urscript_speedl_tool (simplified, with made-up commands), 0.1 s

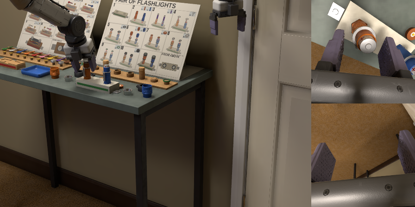R 249 402 1775, 3 100 1, 94 -3 35, 94. L -261 532 1768, 18 95 27, 97 -12 -22, 52. Base. Camera 609, 0 36 93, 100 1 0

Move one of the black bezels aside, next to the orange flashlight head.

right: speedl(in_tool([0.000, 0.000, 0.000, 0.00, 0.00, 0.00]), a=5)
right: rq_move(0)
left: speedl(in_tool([0.068, 0.005, -0.129, 0.04, -0.09, 0.18]), a=5)
left: rq_move(113)
set_base([0.000, 0.000, 0.00])
